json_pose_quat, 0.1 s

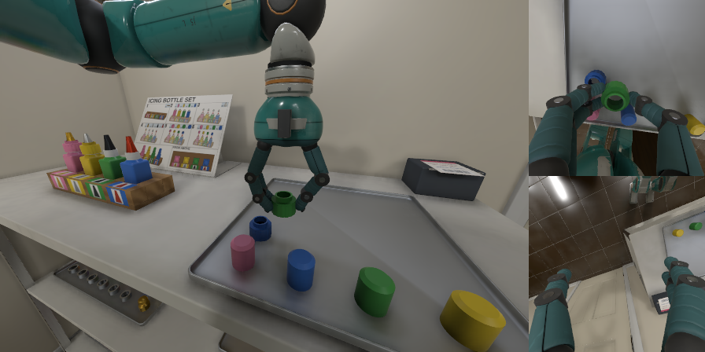R 398 -317 368, 1 0 -100, 0 100 0, 126, tips 0 -75 146, 12 74 147, -12 74 147. L 391 187 77, 1 -1 -100, 44 -90 1, 30, tips 0 23 145, 12 -23 147, -12 -24 147. Base. Head 39 20. Camera 180 58 206, 73 59 -34, 63 -78 0
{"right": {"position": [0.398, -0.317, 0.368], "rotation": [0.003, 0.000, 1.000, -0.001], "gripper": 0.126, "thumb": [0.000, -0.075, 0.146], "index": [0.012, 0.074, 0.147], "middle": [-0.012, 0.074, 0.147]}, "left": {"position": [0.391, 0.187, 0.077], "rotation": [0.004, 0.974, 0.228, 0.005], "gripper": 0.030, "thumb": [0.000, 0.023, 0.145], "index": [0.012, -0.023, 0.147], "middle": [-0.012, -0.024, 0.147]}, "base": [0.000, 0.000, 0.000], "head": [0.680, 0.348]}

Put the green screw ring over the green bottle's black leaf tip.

{"right": {"position": [0.398, -0.317, 0.367]}, "left": {"position": [0.380, 0.228, 0.095], "rotation": [0.003, 0.953, 0.304, 0.002], "gripper": 0.015, "thumb": [0.000, 0.008, 0.139], "index": [0.012, -0.011, 0.143], "middle": [-0.012, -0.011, 0.143]}}
